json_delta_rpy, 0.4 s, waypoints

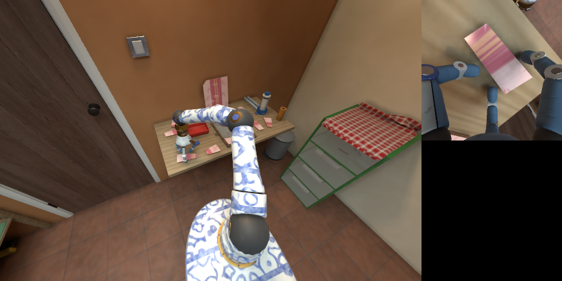R 555 102 812, -15 4 -99, -25 97 8, 60, tips 0 -28 132, 50 29 147, -24 15 133. Base. Camera 15 126 1498, 64 -22 -74, -32 -95 0

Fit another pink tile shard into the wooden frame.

{"arm": {"position": {"x": 0.1, "y": 0.0, "z": -6.3}, "rotation": {"roll": 0.0, "pitch": -0.1, "yaw": 0.0}, "thumb": {"thumb_x": 0.0, "thumb_y": -0.5, "thumb_z": 0.5}, "index": {"index_x": 0.0, "index_y": 0.0, "index_z": -1.0}, "middle": {"middle_x": 0.2, "middle_y": -0.1, "middle_z": -0.1}}}
